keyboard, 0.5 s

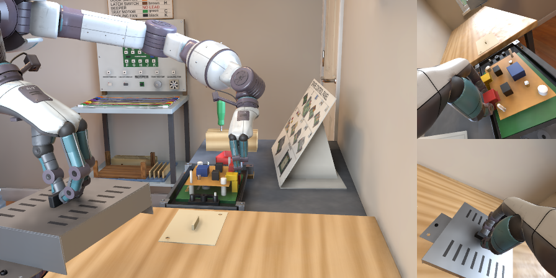R -224 244 671, 7 100 -2, 87 -7 -49, 4, tips 21 48 153, 33 71 154, 9 72 153. L 78 414 1282, -1 100 -2, 11 2 99, 10, tips 21 -38 153, 23 -80 154, 9 -56 79. Base. Camera 448, -1 25 97, 100 2 0

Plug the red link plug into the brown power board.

R> x4 L> f5 x10
